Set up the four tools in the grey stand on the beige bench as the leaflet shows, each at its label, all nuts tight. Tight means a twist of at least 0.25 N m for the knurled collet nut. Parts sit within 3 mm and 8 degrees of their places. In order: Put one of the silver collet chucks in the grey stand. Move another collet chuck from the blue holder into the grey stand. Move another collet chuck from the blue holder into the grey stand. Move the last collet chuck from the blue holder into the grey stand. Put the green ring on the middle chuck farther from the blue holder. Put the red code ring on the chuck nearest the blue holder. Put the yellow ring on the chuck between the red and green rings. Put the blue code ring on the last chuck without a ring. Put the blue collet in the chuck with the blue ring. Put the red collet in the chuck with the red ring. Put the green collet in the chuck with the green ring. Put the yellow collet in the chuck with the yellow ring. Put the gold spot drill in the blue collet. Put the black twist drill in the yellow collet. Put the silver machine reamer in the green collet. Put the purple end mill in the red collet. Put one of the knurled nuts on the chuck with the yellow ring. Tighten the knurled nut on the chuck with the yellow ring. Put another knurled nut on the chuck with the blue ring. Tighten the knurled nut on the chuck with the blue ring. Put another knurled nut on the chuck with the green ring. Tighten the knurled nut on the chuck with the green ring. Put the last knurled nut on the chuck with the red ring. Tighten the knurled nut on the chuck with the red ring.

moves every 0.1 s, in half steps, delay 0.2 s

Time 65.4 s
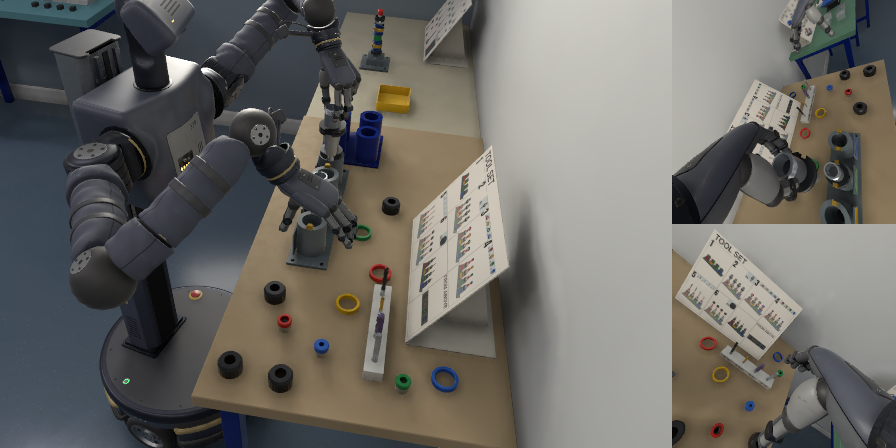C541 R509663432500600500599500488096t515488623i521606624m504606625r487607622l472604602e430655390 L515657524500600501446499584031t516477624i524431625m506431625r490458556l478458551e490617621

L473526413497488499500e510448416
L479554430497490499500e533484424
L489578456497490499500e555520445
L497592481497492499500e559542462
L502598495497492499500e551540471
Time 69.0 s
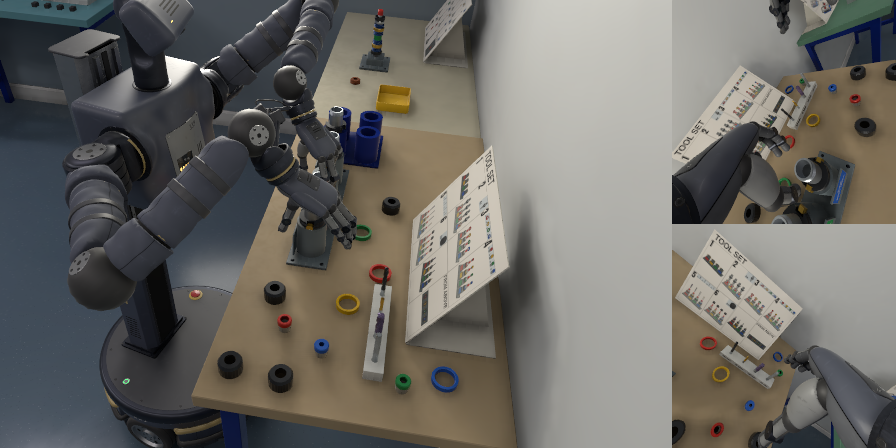C541 R509663432500600500599500488096t515488623i521606624m504606625r487607622l472604602e430655390 L509682504501600500429500570048t515485624i524422625m506422625r490458561l479461555e505616600

L537448584500488500500
L539452588501488502500r500500502l501500502e466538583
L540454585501490502500e471544574
L534464575502492499500l501500502e473538557
L526472559502492499500e479528538
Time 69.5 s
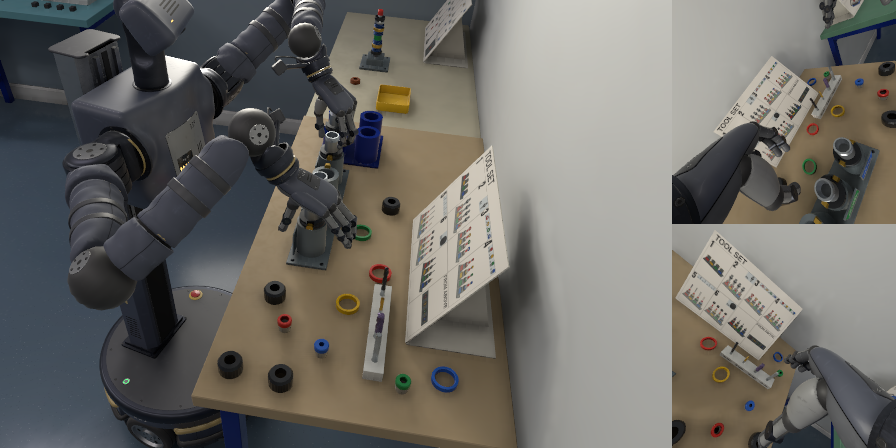C541 R509663432500600500599500488096t515488623i521606624m504606625r487607622l472604602e430655390 L519667526500600499422500562046t515484624i524423625m506422625r490460566l479461558e495624623

L514484531l500500501
hold
hold
hold
B499500500
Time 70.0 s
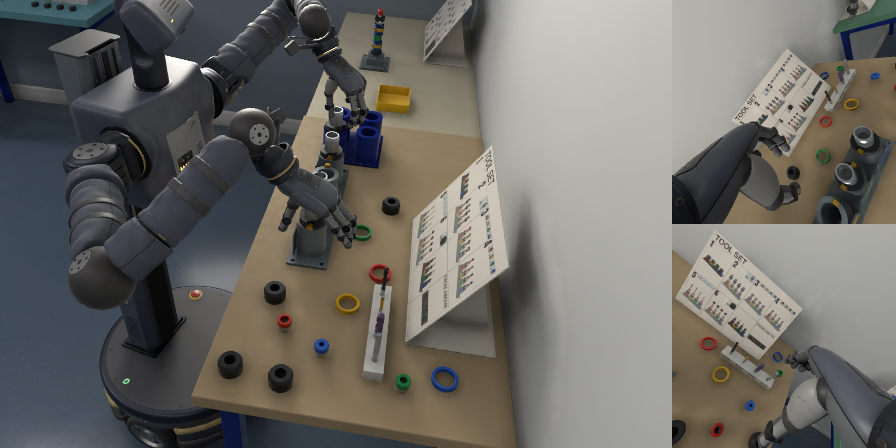C541 R509663432500600500599500488096t515488623i521606624m504606625r487607622l472604602e430655390 L522663534500600500420500560046t515484624i524423625m506422625r490460566l479461559e492628628

B490500500
B475500500
B462500500
B457500500
B462500500
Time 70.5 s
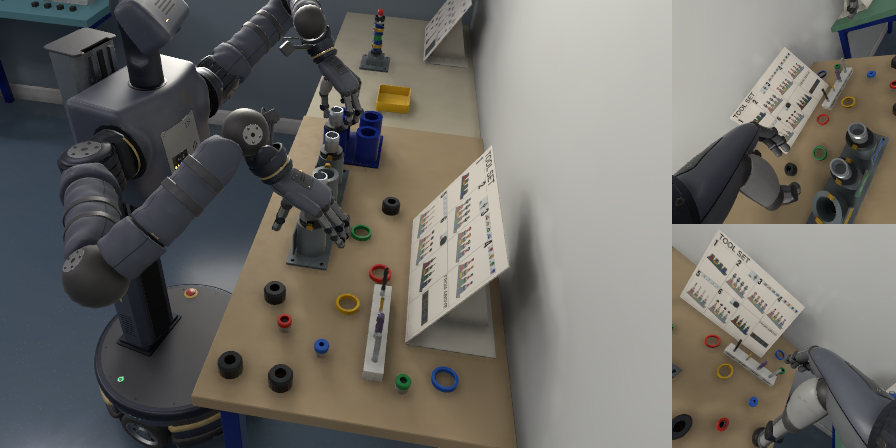C541 R498663436500600500599500488096t515488623i521606624m504606625r487607622l472604602e422655394 L512664538500600500420500560046t515484624i524423625m506422625r490460566l479461559e483628632

B475500500
B491500502
B500500509
B501500521
R499498503 L499500503 B500500534
